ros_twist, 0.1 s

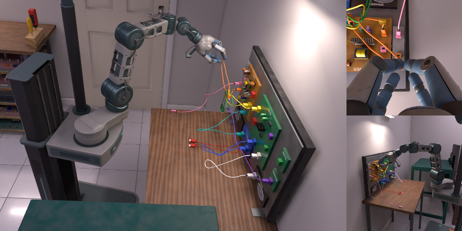R 581 456 393, 78 21 -59, 22 79 57, 20, tips 0 -13 159, 12 0 158, 0 26 158, -25 0 157. Base. Camera 528 -918 1068, -9 78 -62, 98 18 9

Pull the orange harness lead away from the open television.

twist: {linear: {x: -0.003, y: 0.021, z: 0.013}, angular: {x: 0.00, y: 0.00, z: 0.00}}
gripper: {position: 0.016}
thumb: {thumb_x: 0.000, thumb_y: 0.000, thumb_z: 0.000}
index: {index_x: 0.000, index_y: 0.000, index_z: 0.000}
middle: {middle_x: 0.000, middle_y: 0.000, middle_z: 0.000}
ring: {ring_x: 0.000, ring_y: 0.000, ring_z: 0.000}
cmd_vel: {linear: {x: 0.000, y: 0.000}, angular: {z: 0.00}}
